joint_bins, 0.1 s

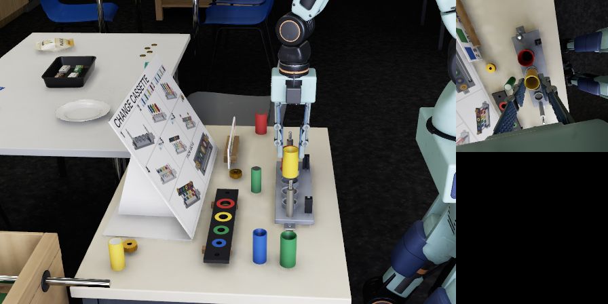R joints 13 22 -5 130 4 28 -111, 373 -109 909, 0 0 -100, -100 0 0, 34. Torso joints 387. Base. Camera 408 1173 1548, 8 -89 -45, -100 -8 -2

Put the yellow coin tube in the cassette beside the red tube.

131 132 130 127 130 126 125 53 128 128 128 128
